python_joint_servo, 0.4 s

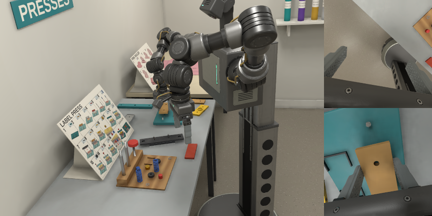R joints 91 79 -125 133 -63 -22 73, 274 -443 843, -1 0 -100, 91 -42 -1, 54. L joints -17 137 19 118 -62 36 142, 413 434 1168, 0 0 -100, 0 -100 0, 110. Torso joints 764. Base. Camera 695 1442 1759, -19 -88 -43, -96 25 -9
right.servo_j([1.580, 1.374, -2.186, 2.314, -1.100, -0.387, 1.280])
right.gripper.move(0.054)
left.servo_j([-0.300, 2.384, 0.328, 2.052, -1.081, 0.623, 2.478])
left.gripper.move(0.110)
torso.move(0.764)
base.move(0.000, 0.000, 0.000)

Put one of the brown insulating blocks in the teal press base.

right.servo_j([1.547, 1.365, -2.192, 2.292, -1.062, -0.405, 1.257])
right.gripper.move(0.044)
